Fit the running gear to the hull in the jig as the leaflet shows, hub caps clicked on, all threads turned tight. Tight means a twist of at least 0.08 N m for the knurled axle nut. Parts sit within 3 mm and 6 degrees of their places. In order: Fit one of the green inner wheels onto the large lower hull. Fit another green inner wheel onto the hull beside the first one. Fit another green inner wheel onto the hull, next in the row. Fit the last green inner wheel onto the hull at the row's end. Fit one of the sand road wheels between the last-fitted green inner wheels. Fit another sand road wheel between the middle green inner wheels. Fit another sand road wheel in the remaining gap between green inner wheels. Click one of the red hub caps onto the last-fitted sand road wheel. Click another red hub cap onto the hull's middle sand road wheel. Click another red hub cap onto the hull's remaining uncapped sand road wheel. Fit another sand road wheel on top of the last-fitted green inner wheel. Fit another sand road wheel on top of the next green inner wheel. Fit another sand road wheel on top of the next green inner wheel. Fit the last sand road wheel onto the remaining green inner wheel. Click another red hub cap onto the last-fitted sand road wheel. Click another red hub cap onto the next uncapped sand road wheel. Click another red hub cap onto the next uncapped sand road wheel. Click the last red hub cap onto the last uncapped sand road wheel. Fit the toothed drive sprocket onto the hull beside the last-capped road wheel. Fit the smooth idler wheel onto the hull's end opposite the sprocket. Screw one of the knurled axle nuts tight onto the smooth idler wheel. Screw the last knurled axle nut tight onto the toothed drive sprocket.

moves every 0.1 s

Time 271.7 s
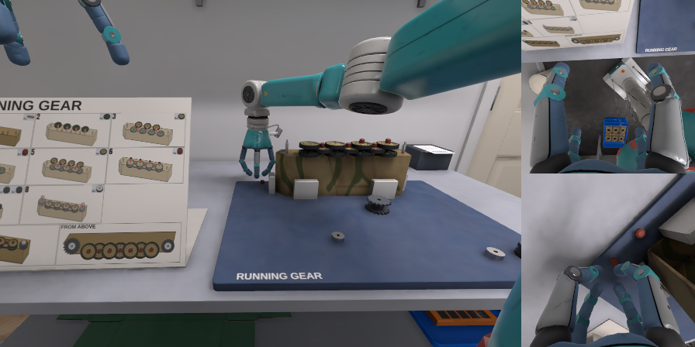C520 R500556400499600499496499400025t500481623i520500623m500520623r481500623e547496344 L451492300500600500574500567126t500573623i573500623m500427623r427500623e414448239 E457521

R514503502500507497500
R507503501500504499500
R502502500
R500501499
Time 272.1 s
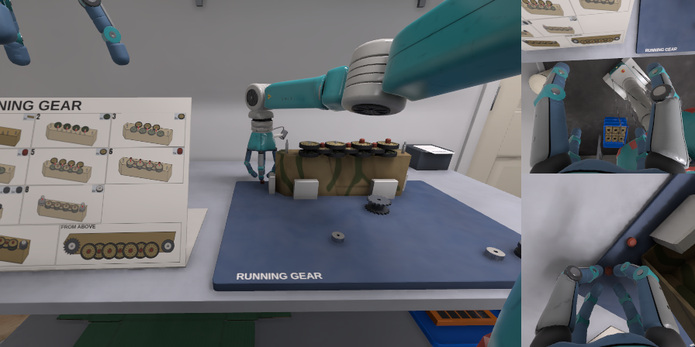C520 R502558400500600499491499400025t500481623i519500623m500520623r481500623e548497344 L451492300500600500574500567126t500573623i573500623m500427623r427500623e414448239 E457521

hold
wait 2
R502499500
R503501500
R503503500
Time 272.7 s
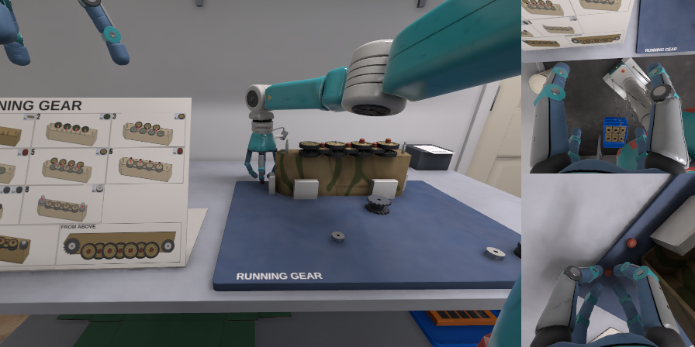C521 R501560398500600499492499400025t500481623i519500623m500520623r481500623e547499343 L451494298500600500573500568126t500573623i573500623m500427623r427500623e415450236 E457521

R501503500
R500503499
R500503499501500500500
R501503499
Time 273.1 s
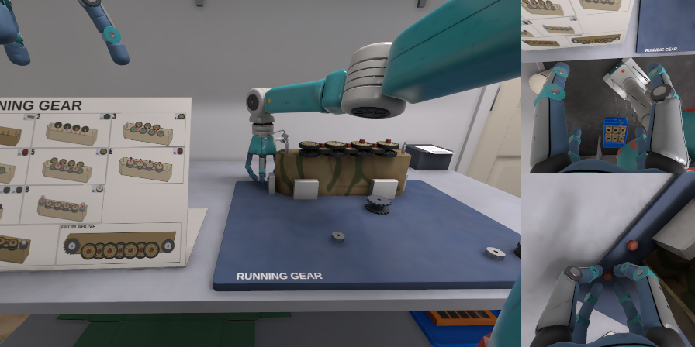C520 R503561400500600499491499400025t500481623i519500623m500520623r481500623e548498344 L451492300500600500574500567126t500573623i573500623m500427623r427500623e414448239 E457521

R501503500
R501503499
R500503499
R501502500
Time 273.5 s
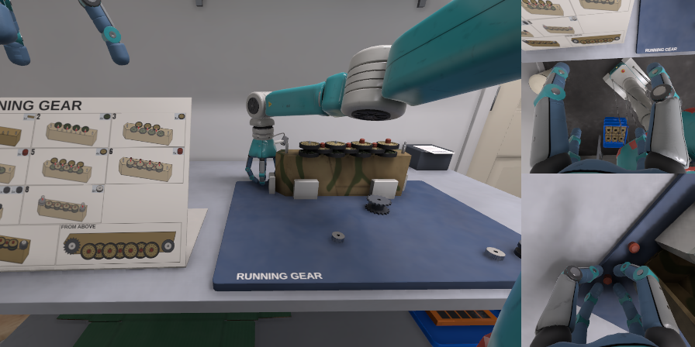C520 R503562400500600500491500400025t500481623i519500623m500520623r481500623e547499344 L451492300500600500574500567126t500573623i573500623m500427623r427500623e414448239 E457521

R501498499
hold
R500499500
hold
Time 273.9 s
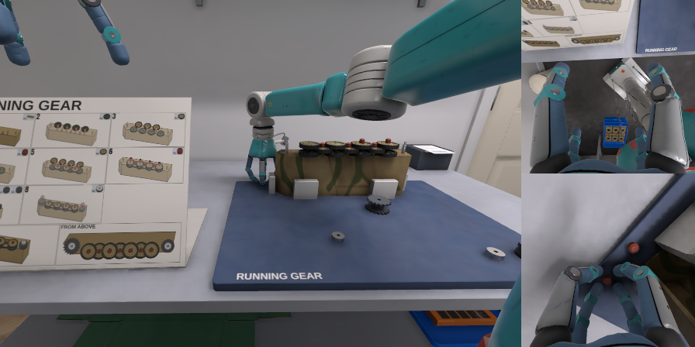C520 R503562400500600500491500400025t500481623i519500623m500520623r481500623e547499344 L451492300500600500574500567126t500573623i573500623m500427623r427500623e414448239 E457521

hold
hold
Rt500505500i496500500m500497500r504500500
R500498500t500506500i495500500m500496500
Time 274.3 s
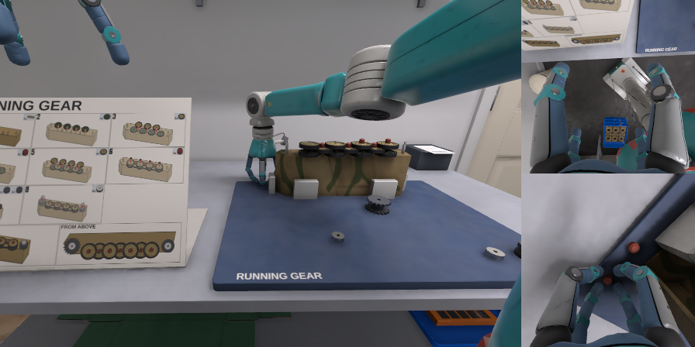C521 R501564399500600500492500400023t500483624i518500623m500518623r482500623e546501343 L451494298500600500573500568126t500573623i573500623m500427623r427500623e415450236 E457521

Rt500502500m500496500r505500500
Rt500500499i494500500m500495500r505500500
Rt500499499i495500500m500495500r505500500
Ri494500500m500495500r505500500
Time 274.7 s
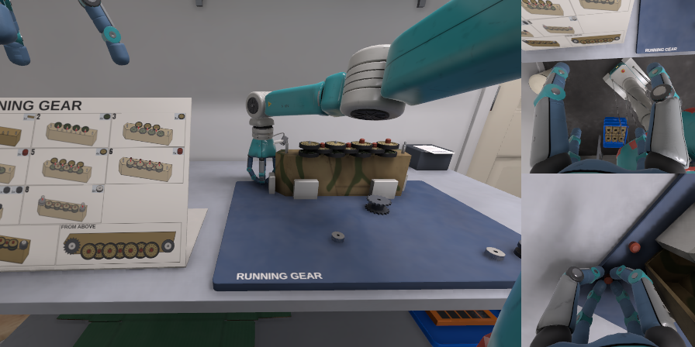C521 R501564399500600500492500400017t500483623i513500624m500514623r487500623e546500343 L451494298500600500573500568126t500573623i573500623m500427623r427500623e415450236 E457521

Ri494500500m500495500r505500500
Ri498500500m500495500r501500500
Rt500503499i495500497m500496498r505500497
Rt500507497i489500493m500491494r510500494
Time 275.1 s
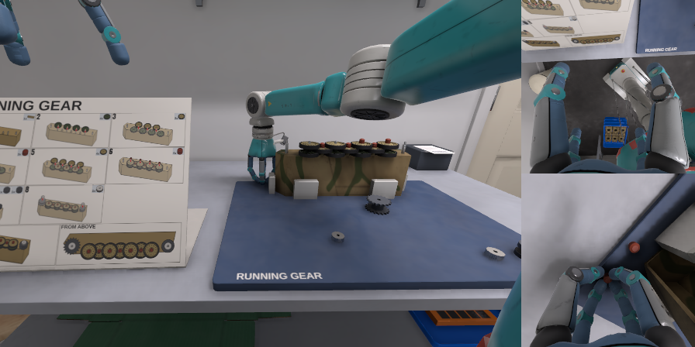C521 R501564399500600500492500400013t500484623i511500624m500510623r489500623e546500343 L451494298500600500573500568126t500573623i573500623m500427623r427500623e415450236 E457521

R501499499t500510495i484500490m500486491r515500491
Rt500508496r515500491
Rt500506497
hold
Ri485500491
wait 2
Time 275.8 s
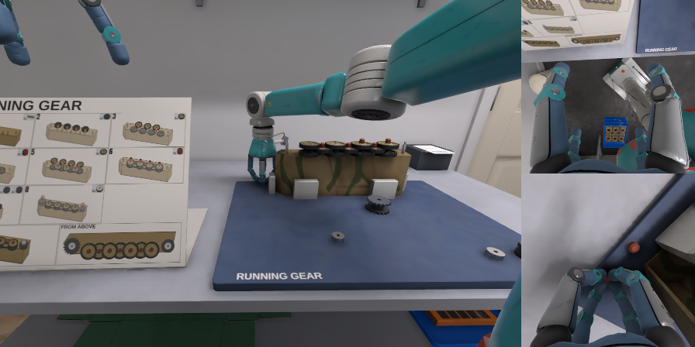C520 R503562400500600500491500400007t500488621i510500623m500509622r490500623e547499344 L451492300500600500574500567126t500573623i573500623m500427623r427500623e414448239 E457521

hold
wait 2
R500493499
R500486499
R500475500
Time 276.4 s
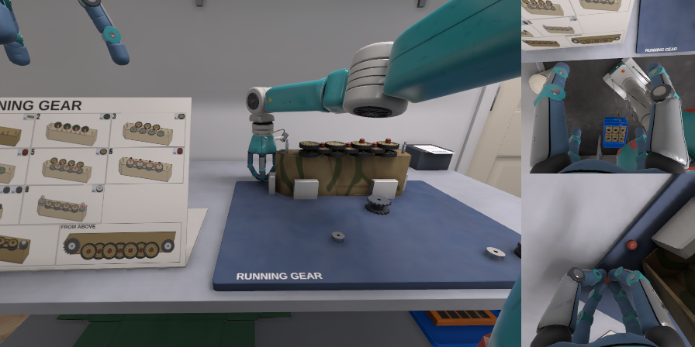C520 R503558400500600500491500400007t500488621i510500623m500509622r490500623e548497344 L451492300500600500574500567126t500573623i573500623m500427623r427500623e414448239 E457521

R501466500
R501456499
R503451498499502500500
R512451494499508500500
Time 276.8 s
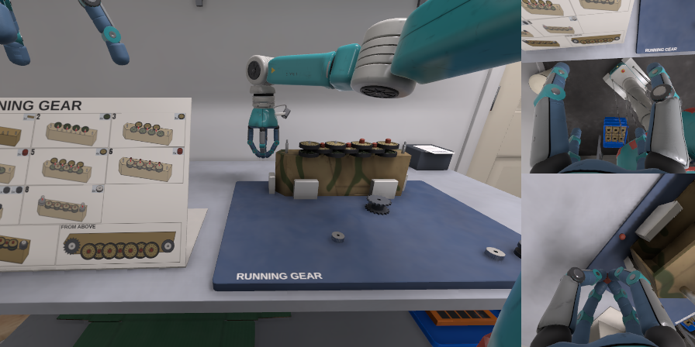C520 R504539400500600499488499401007t500488621i510500623m500509622r490500623e552490346 L451492300500600500574500567126t500573623i573500623m500427623r427500623e414448239 E457521

R522456489500514500500
R532463485499516500500
R538469483499517500500
R542480481499517500500
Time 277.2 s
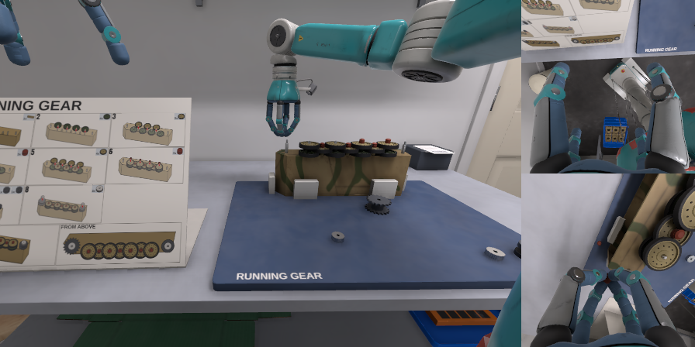C521 R516526392500600500465500406007t500488621i510500623m500509622r490500623e568486345 L451494297500600500573500568126t500573623i573500623m500427623r427500623e415450236 E457521

R546490480499517500500
R548494479499517500500
R547495479499517500500e548490482
R540495482499517501500
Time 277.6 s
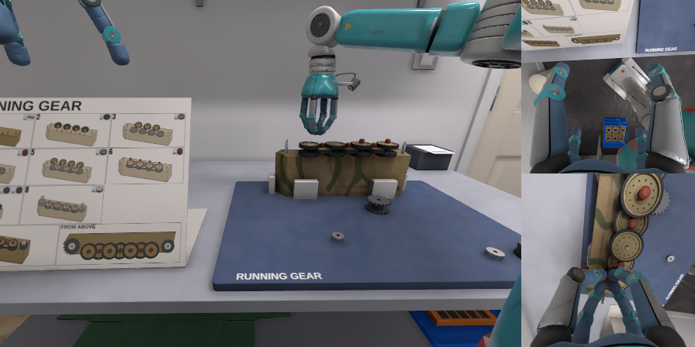C521 R537524383500600499442499418007t500488621i510500623m500509622r490500623e590482339 L451494297500600500573500568126t500573623i573500623m500427623r427500623e415450236 E457521

R533496485499516500500
R523498490499512500500
R515500494500507500500
R508502497500503500500
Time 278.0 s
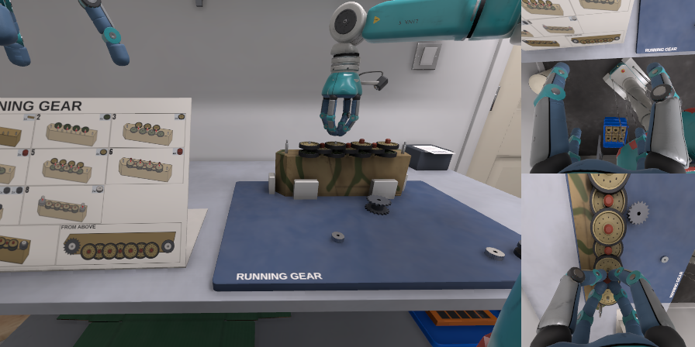C521 R545524380500600499431499428007t500488621i510500623m500509622r490500623e601476333 L451494298500600500573500568126t500573623i573500623m500427623r427500623e415450236 E457521

R502503499
R500503500
R500502500
R501500499
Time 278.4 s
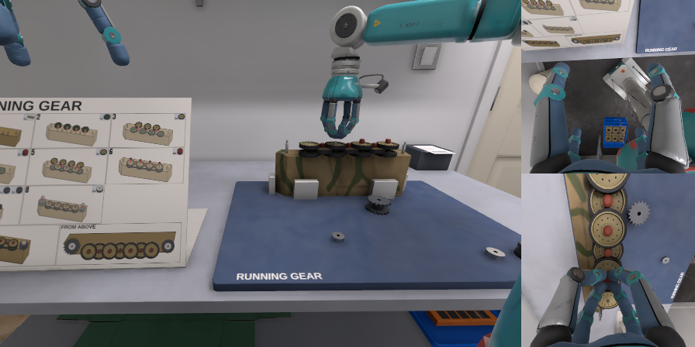C521 R546526379500600498430499428007t500488621i510500623m500509622r490500623e601476333 L451494297500600500573500568126t500573623i573500623m500427623r427500623e415450236 E457521

hold
hold
hold
R500499500t500509495i479501486m500483489r520501487
R499501500t500510494i478501485m500482488r522501486
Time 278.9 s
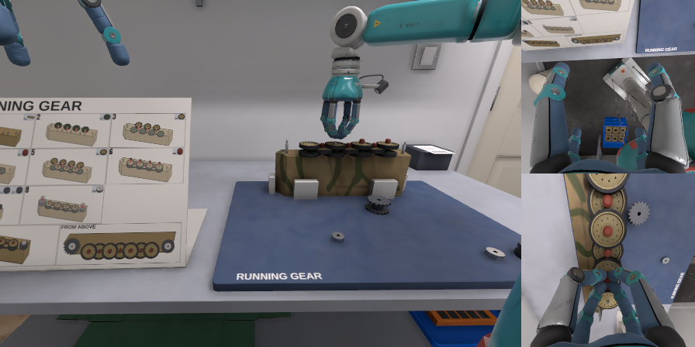C521 R546526379500600498430499428007t500488621i509500623m500508621r490500622e601476333 L451494297500600500573500568126t500573623i573500623m500427623r427500623e415450236 E457521

R499503500i478501485m500482488r522501486
R500503500i478501485
R501503499i478501485
R501504499i478501485
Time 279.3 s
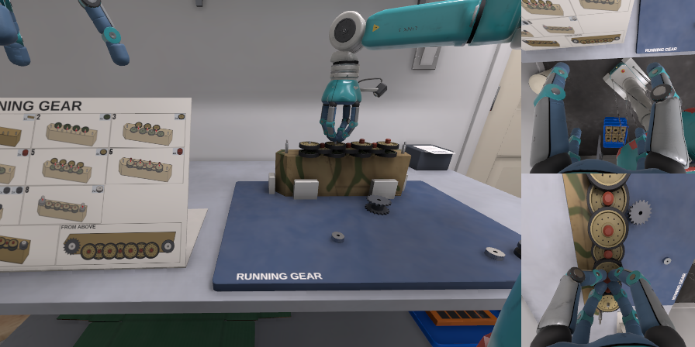C521 R545528379500600498430499428007t500488621i509500623m500508621r490500622e601477333 L451494297500600500573500568126t500573623i573500623m500427623r427500623e415450236 E457521

R500504499
R500504500
R501504500
R501506500
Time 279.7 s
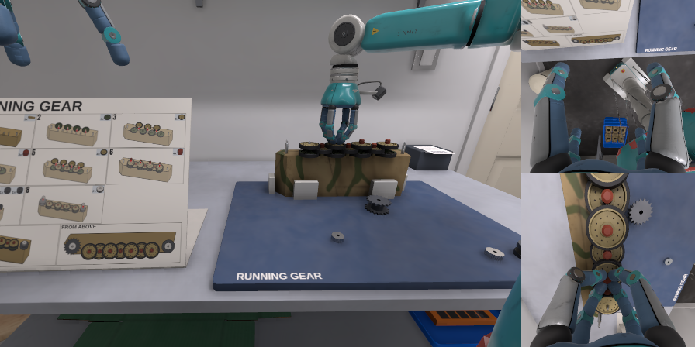C521 R545529379499600499430499428006t500488621i509500622m500508621r490500622e601478333 L451494298500600500573500568126t500573623i573500623m500427623r427500623e415450236 E457521

R501507500
R501509500
R501510501
hold
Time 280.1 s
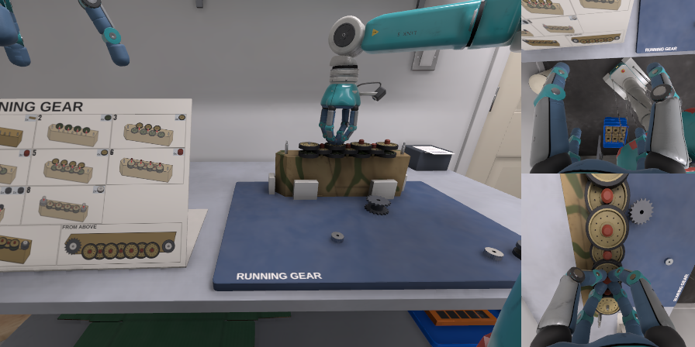C521 R545530380499600499430499428006t500488621i509500622m500508621r491500622e601478334 L451494297500600500573500568126t500573623i573500623m500427623r427500623e415450237 E457521

hold
R501500501
hold
hold
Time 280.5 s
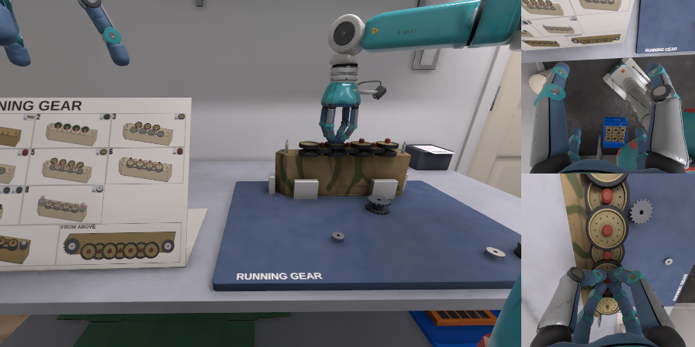C520 R547527381500600498429499429006t500488621i509500622m500508621r491500622e602476334 L451492300500600500574500567126t500573623i573500623m500427623r427500623e414448239 E457521

hold
hold
hold
R501500500t500506497i488500494m500490495r511500494
R501499500t500501500i499500500m500499500r501500500
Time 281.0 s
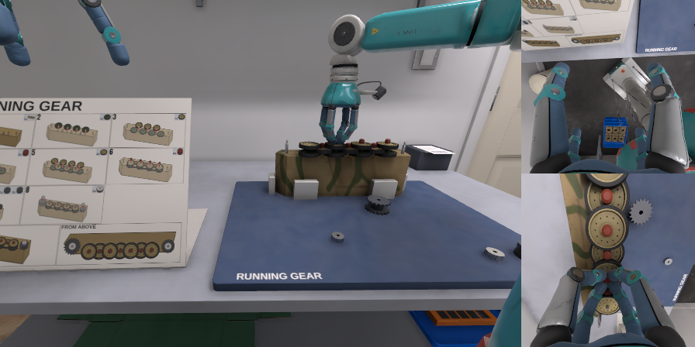C521 R545529379500600498430499428007t500488621i510500622m500508621r490500622e601478333 L451494298500600500573500568126t500573623i573500623m500427623r427500623e415450236 E457521

Rt500498500i501500500m500501500r499500500
Rt500497500i502500500m500502500r498500500
R501496500i502500499m500501499r498500499
R501492500m500501499
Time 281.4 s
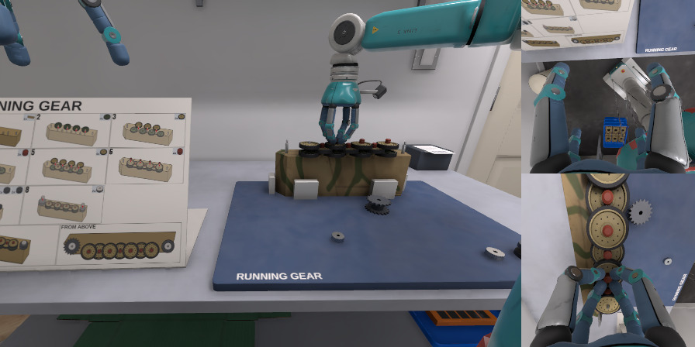C521 R545528379500600498430499428013t500485621i513500623m500511622r488500622e601477333 L451494298500600500573500568126t500573623i573500623m500427623r427500623e415450236 E457521

R501488500t500502500
R500488499t500502500i503500500m500503500r497500500
Rt500499501i504500501m500505501r496500501
R501497499t500497502i504500501r496500501
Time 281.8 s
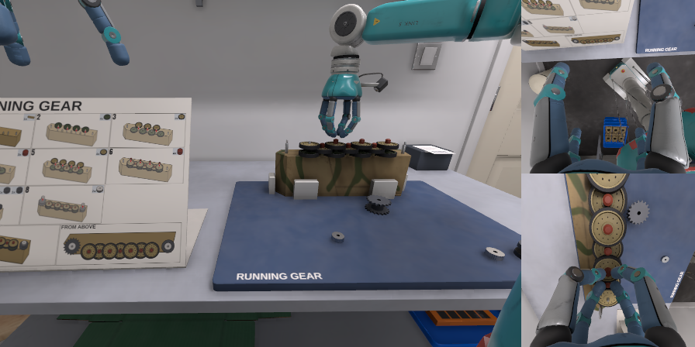C521 R545525379500600498430499428015t500485622i515500623m500514622r485500622e601476333 L451494298500600500573500568126t500573623i573500623m500427623r427500623e415450236 E457521

Rm500504501r497500501
Rt500498501
hold
Rt500499500
R500499500
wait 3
Rt500506501i504500499m500496500r504500500
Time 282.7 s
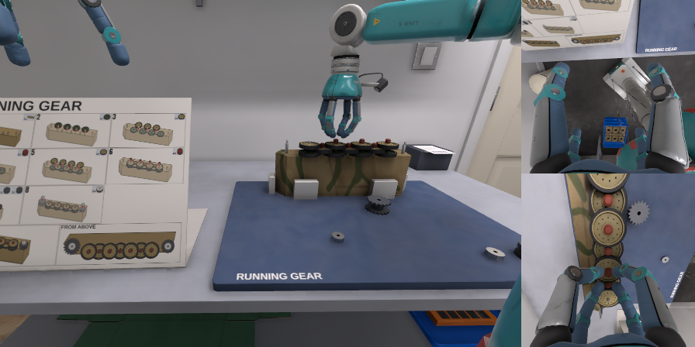C521 R545525379500600498430499428021t500483623i517500623m500517623r483500623e601476333 L451494298500600500573500568126t500573623i573500623m500427623r427500623e415450236 E457521

Ri509500503
Rt500506500i509500503m500496500r504500500
Ri509500502m500496500r504500500
Ri510500502m500496500r504500500
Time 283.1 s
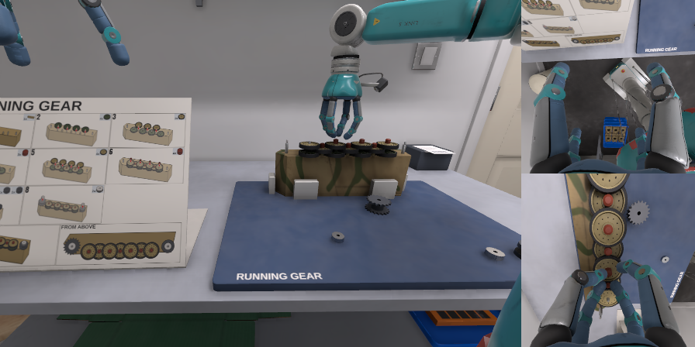C521 R545525379500600498430499428010t500489623i526500625m500513623r487500623e601476333 L451494298500600500573500568126t500573623i573500623m500427623r427500623e415450236 E457521

Ri510500502
Ri510500501
Ri510500501
R501499499i510500501
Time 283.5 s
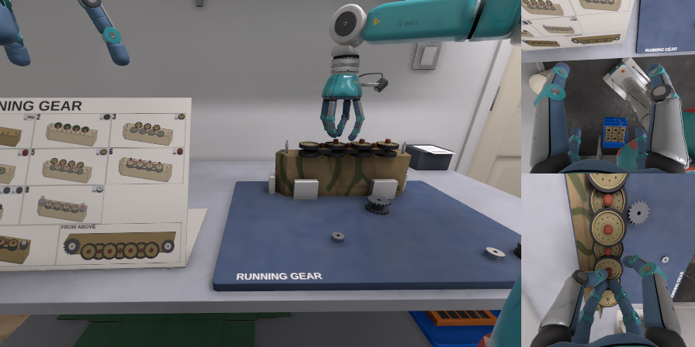C521 R545525379500600498430499428007t500490623i538500627m500510623r490500623e601476333 L451494298500600500573500568126t500573623i573500623m500427623r427500623e415450236 E457521

Ri510500500
Ri510500500
Ri510500499
R499499500i510500499
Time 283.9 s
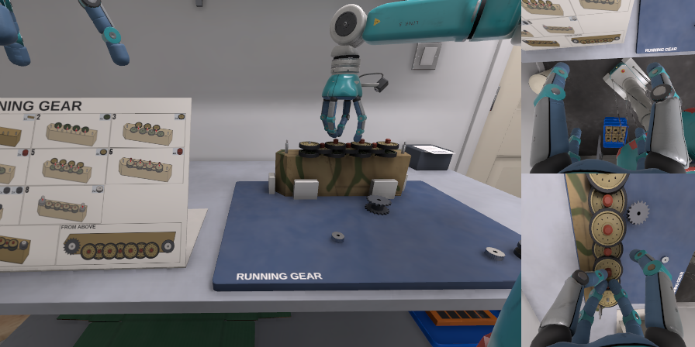C521 R545525379500600498430499428007t500490623i550500628m500510623r490500623e601476333 L451494298500600500573500568126t500573623i573500623m500427623r427500623e415450236 E457521

R493497504500497501500i510500499
R485495508501494502500i510500498
R476493513501491503500i510500498
R470493516501489503500i509500498
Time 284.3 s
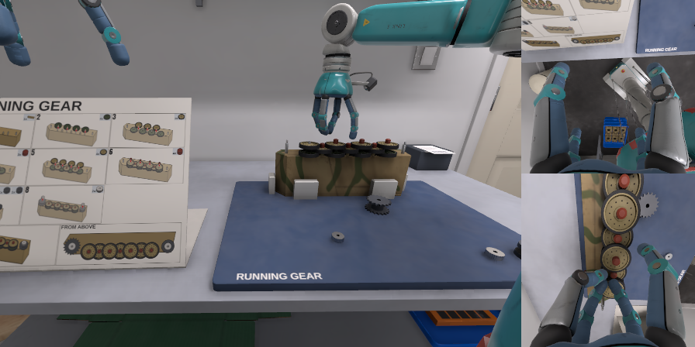C521 R539524383497600499436497423007t500490623i561500626m500510623r490500623e595479337 L451494297500600500573500568126t500573623i573500623m500427623r427500623e415450236 E457521

R468494517502488504500i507500498
R468496517502488504500i506500499
R468500518503488504500i504500499
R468504518503488504500i504500499
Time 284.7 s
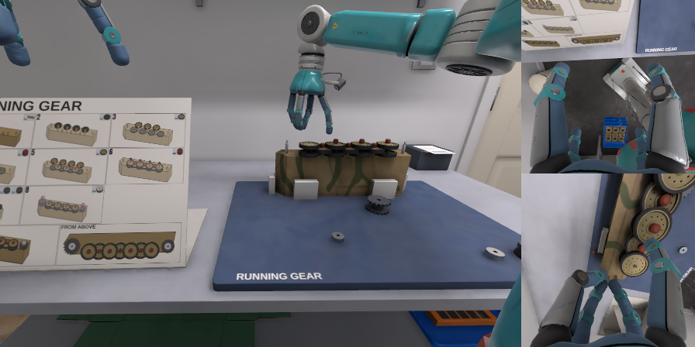C521 R526523390492600500450496414007t500490623i569500624m500510623r490500623e581484342 L451494298500600500573500568126t500573623i573500623m500427623r427500623e415450236 E457521

R468505517503488504500i503500499
R469507517503488503500
R471511516503488503500
R473517515503488504500
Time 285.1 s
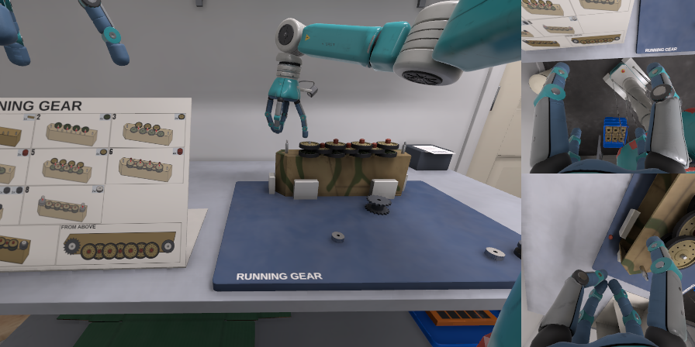C521 R510527399486599501469497405007t500490623i572500623m500510623r490500623e567487345 L451494298500600500573500568126t500573623i573500623m500427623r427500623e415450236 E457521

R477523513504489504500
R481526510504490503500
R490531505503493502500
R497534501
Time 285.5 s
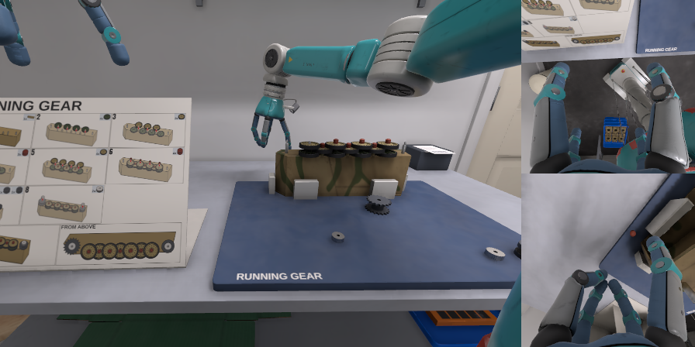C520 R504537405481598503482500402007t500490623i572500623m500510623r490500623e559490347 L451492300500600500574500567126t500573623i573500623m500427623r427500623e414448239 E457521

R501536500
R501533500
R501525499
R501516499500500500500
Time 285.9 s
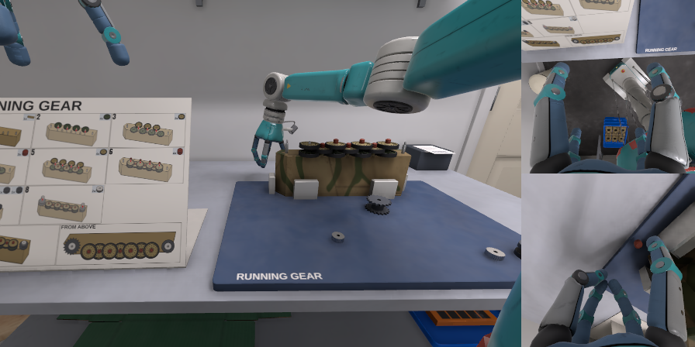C520 R504552405481598503482500402007t500490623i572500623m500510623r490500623e558496345 L451492300500600500574500567126t500573623i573500623m500427623r427500623e414448239 E457521

R501509499
R500504499
R501501500
hold
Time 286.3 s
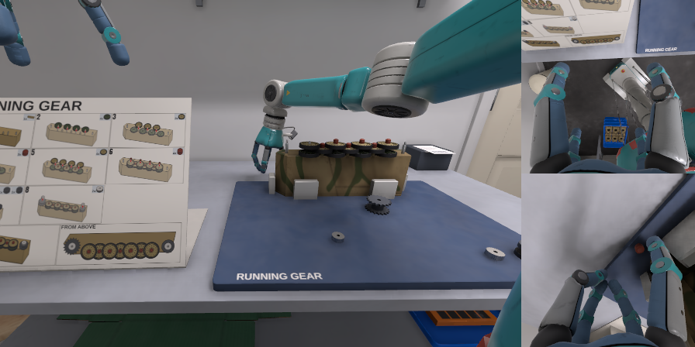C521 R502557403481598503484500401007t500490623i572500623m500510623r490500623e556499344 L451494298500600500573500568126t500573623i573500623m500427623r427500623e415450236 E457521

R500498499
hold
R501499499
R501501499
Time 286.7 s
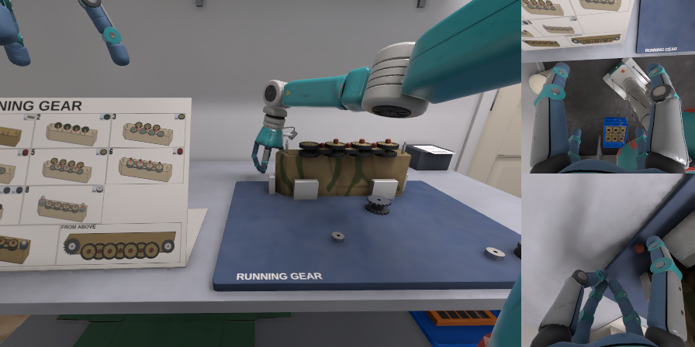C521 R502557403481598503484500401007t500490623i572500623m500510623r490500623e556499344 L451494298500600500573500568126t500573623i573500623m500427623r427500623e415450236 E457521

R501503498
R501503498
R501503499
R501504500
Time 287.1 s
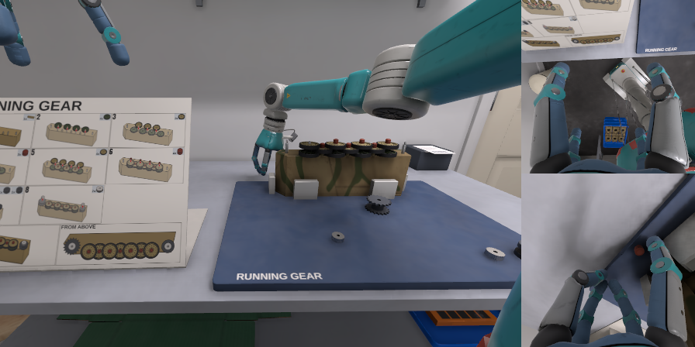C521 R502559403481598503484500401007t500490623i572500623m500510623r490500623e556500343 L451494298500600500573500568126t500573623i573500623m500427623r427500623e415450236 E457521

R501504500
R500503499
R500503499
R501503499
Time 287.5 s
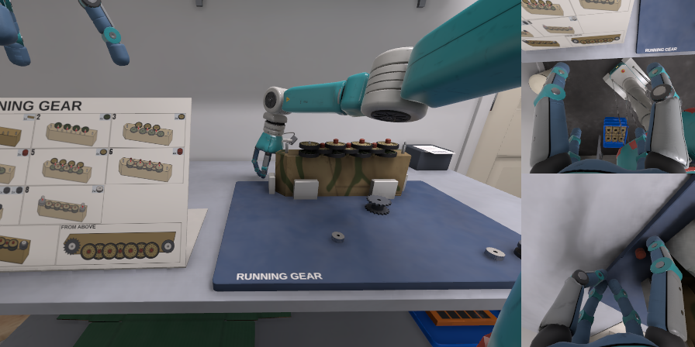C520 R504559405481598503482500402007t500490623i572500623m500510623r490500623e556499344 L451492300500600500574500567126t500573623i573500623m500427623r427500623e414448239 E457521

R501503499
R501498499
hold
hold
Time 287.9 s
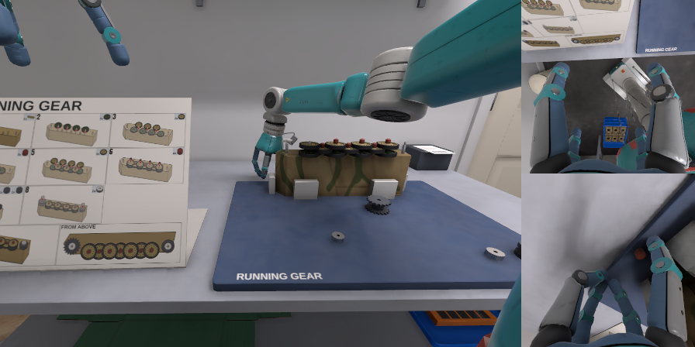C521 R502561403481598503484500401007t500490623i573500623m500510623r490500623e555501343 L451494298500600500573500568126t500573623i573500623m500427623r427500623e415450236 E457521

hold
hold
R500499500
hold
R500497499
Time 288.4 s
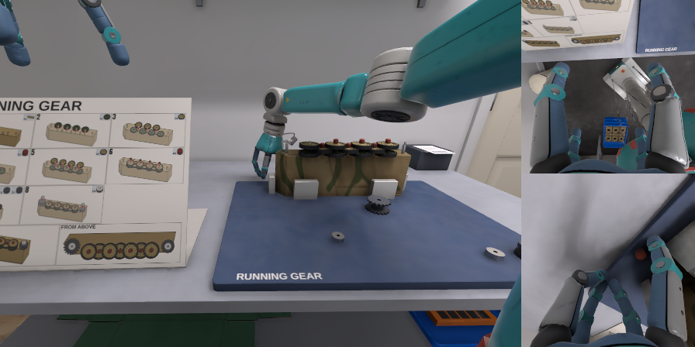C520 R504559405481598503482500402007t500490623i573500623m500510623r490500623e556499344 L451492300500600500574500567126t500573623i573500623m500427623r427500623e414448239 E457521

hold
R501497500
hold
hold
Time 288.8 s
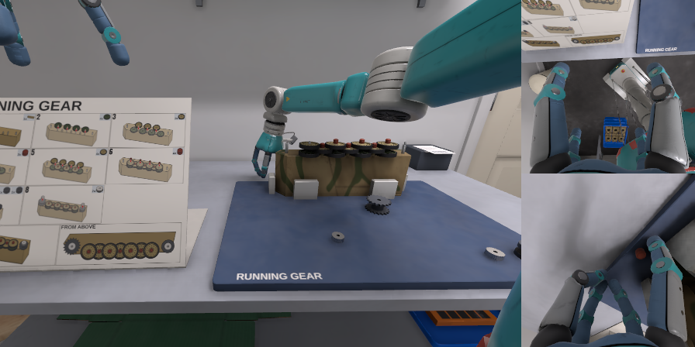C520 R504559405481598503482500402007t500490623i573500623m500510623r490500623e556499344 L451492300500600500574500567126t500573623i573500623m500427623r427500623e414448239 E457521

hold
R500499499
hold
R498499499
R497498499
R494498499
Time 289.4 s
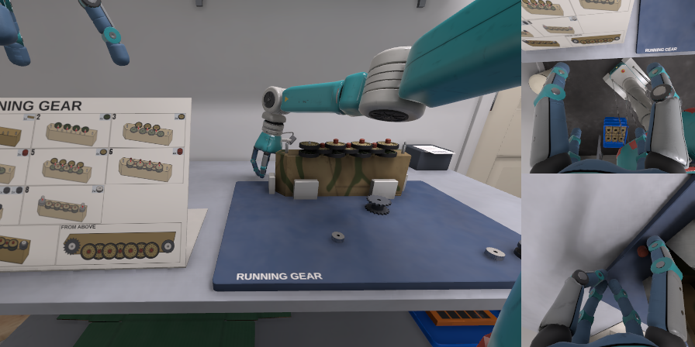C520 R503559405481598503482500402007t500490623i573500623m500510623r490500623e556499344 L451492300500600500574500567126t500573623i573500623m500427623r427500623e414448239 E457521

R493498499
R497498499
R503498500
hold
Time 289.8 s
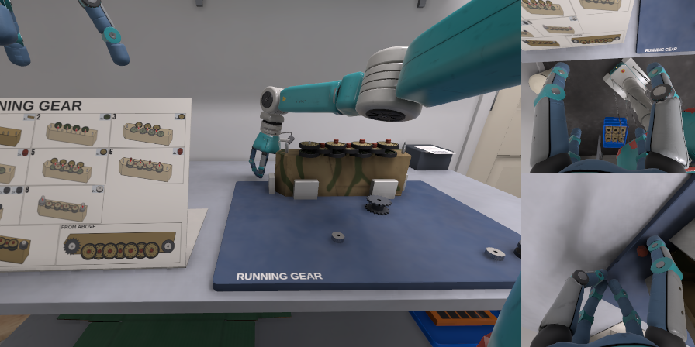C520 R502559405481598503482500402007t500490623i573500623m500510623r490500623e554499344 L451492300500600500574500567126t500573623i573500623m500427623r427500623e414448239 E457521

hold
hold
R501499500
hold
R500498500
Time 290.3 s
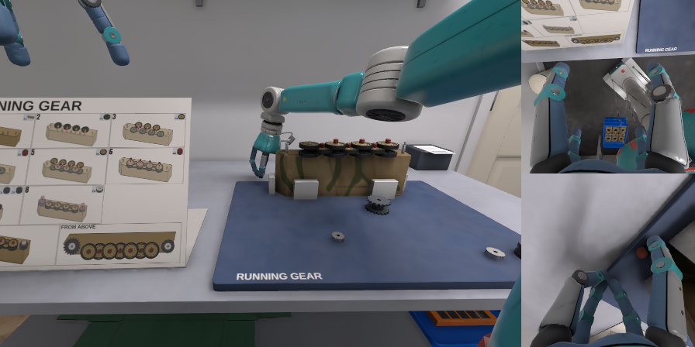C520 R502559405481598503482500402007t500490623i573500623m500510623r490500623e554499344 L451492300500600500574500567126t500573623i573500623m500427623r427500623e414448239 E457521

R498498500
R496498499
R494498499
R494499499
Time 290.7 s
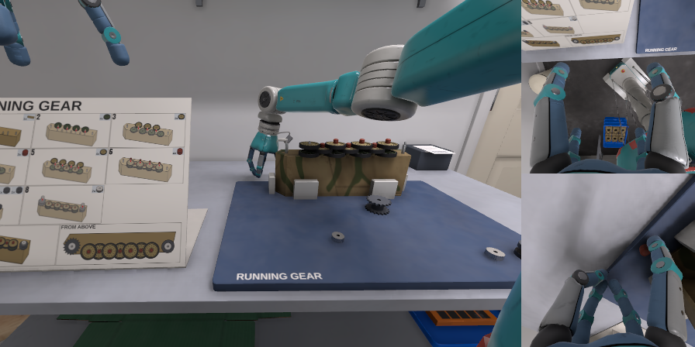C520 R500559405481598503482500402007t500490623i573500623m500510623r490500623e552499344 L451492300500600500574500567126t500573623i573500623m500427623r427500623e414448239 E457521

R495499498
R499499499
R503498500
R504498500
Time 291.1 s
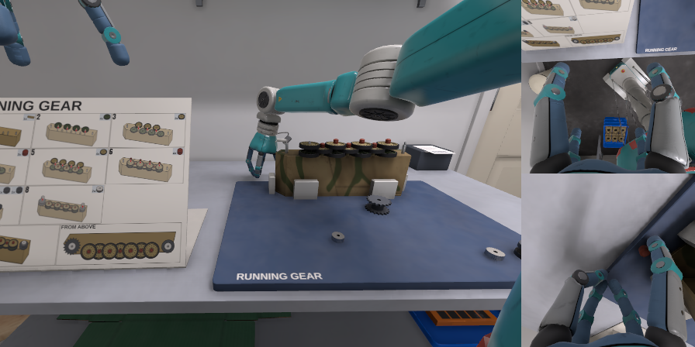C520 R500559405481598503482500402007t500490623i573500623m500510623r490500623e551499344 L451492300500600500574500567126t500573623i573500623m500427623r427500623e414448239 E457521

hold
hold
hold
R501499498
hold
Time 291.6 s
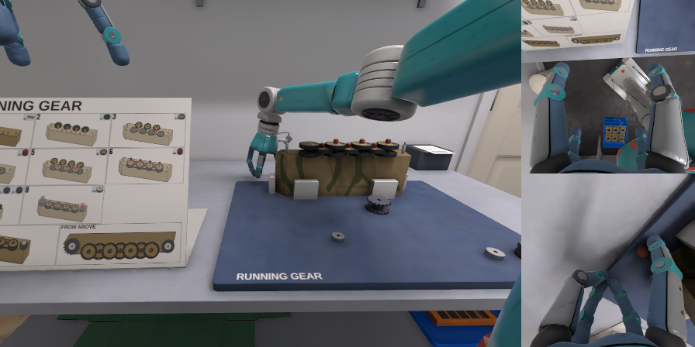C520 R500559405481598503483500402007t500490623i573500623m500510623r490500623e552499344 L451492300500600500574500567126t500573623i573500623m500427623r427500623e414448239 E457521

hold
R498498499
R496498499
R494498499
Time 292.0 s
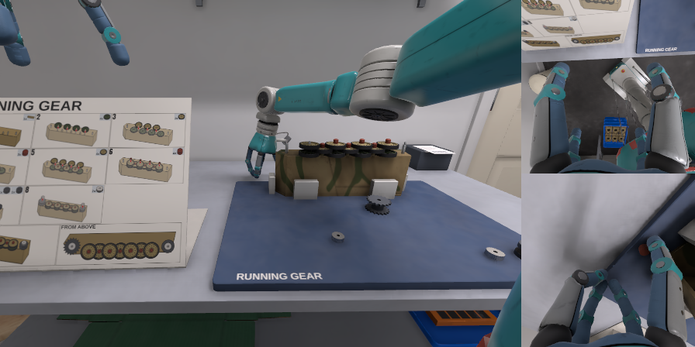C520 R499559405481598503482500402007t500490623i573500623m500510623r490500623e552499344 L451492300500600500574500567126t500573623i573500623m500427623r427500623e414448239 E457521

R494498499
R495498500
R499499500
R503499499
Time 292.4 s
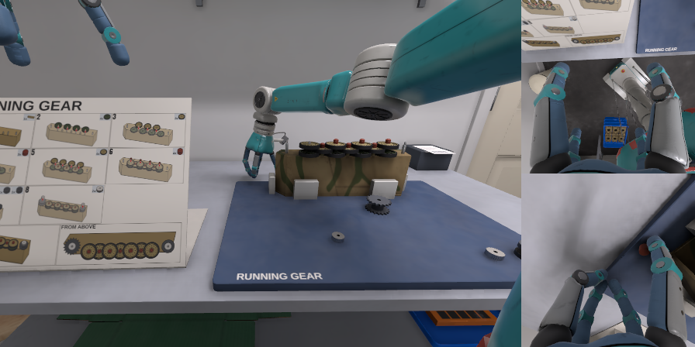C521 R495561403481598503484500401007t500490623i573500623m500510623r490500623e548500343 L451494298500600500573500568126t500573623i573500623m500427623r427500623e415450236 E457521

R504498499
hold
hold
hold
R502499501
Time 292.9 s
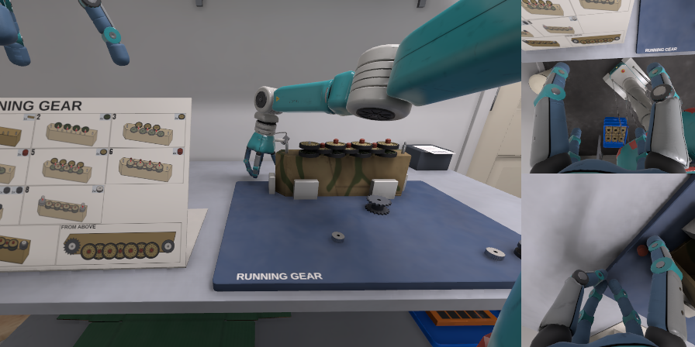C521 R496561403481598503484500401007t500490623i573500623m500510623r490500623e549500343 L451494298500600500573500568126t500573623i573500623m500427623r427500623e415450236 E457521

R502499502
R500498501
R498498499
R496499498
